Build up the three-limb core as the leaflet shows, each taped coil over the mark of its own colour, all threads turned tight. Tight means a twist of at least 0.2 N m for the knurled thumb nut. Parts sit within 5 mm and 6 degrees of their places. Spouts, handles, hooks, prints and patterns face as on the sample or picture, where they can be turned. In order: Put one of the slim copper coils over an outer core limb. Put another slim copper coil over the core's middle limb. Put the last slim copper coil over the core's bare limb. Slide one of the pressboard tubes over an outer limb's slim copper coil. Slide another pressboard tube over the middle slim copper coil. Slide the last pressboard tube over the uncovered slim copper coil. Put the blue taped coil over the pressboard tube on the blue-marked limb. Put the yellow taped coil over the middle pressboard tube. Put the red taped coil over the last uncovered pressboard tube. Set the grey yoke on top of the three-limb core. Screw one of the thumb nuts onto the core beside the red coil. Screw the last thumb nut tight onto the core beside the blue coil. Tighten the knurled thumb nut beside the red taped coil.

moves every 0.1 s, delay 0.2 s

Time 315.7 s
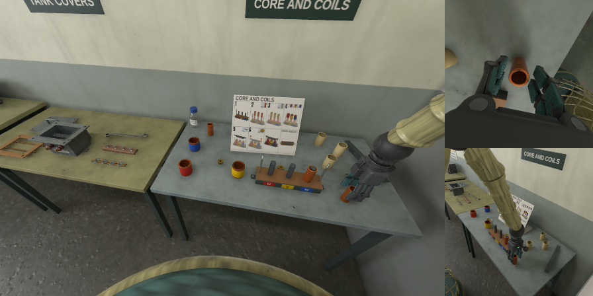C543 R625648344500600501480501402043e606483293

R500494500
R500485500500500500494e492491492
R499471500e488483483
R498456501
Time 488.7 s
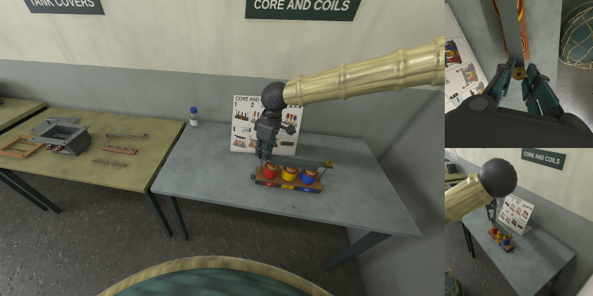C543 R541624372500600500437500423024e629515308

R499500502501519500500
R499500502501519500500e495494499
R499500502501519500500
R499500502501519500500
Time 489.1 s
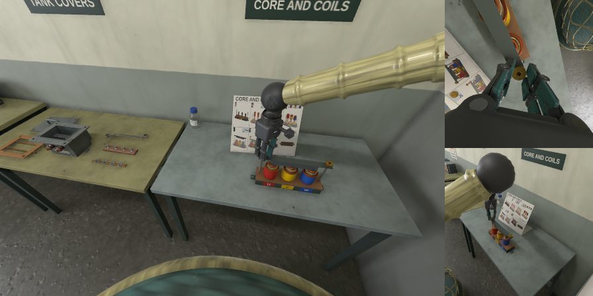C543 R541624372500600500418500442024e627512308

R499500502501519500500
R499500502501519500500
R499500502501519500500e494493499
R499500502501519500500
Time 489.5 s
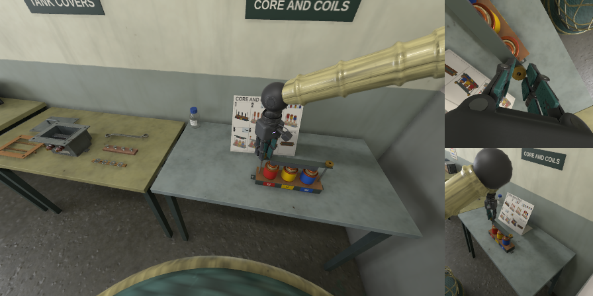C543 R541624372500600500406500465024e624509308

R499500502501519500500
R499500502501519500500
R499500502500520500500e492493499
R500500502500520500500
